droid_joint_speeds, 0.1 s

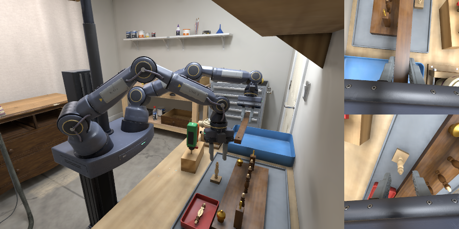R joints -42 70 -26 58 -2 64 88, 573 56 122, 9 -12 -99, 85 53 1, 42. L joints 17 58 0 31 9 93 73, 637 325 204, 0 -48 -88, -100 -1 0, 26. Torso joints 581. Base. Camera 722 -597 542, -46 82 -33, 88 48 -1

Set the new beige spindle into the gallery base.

[0.09, 0.27, 0.02, 0.02, 0.01, -0.28, 0.01, 0.61, 0.00, 0.00, 0.00, 0.00, 0.00, 0.00, 0.00, 0.91, 0.000, 0.000, 0.000, 0.00]
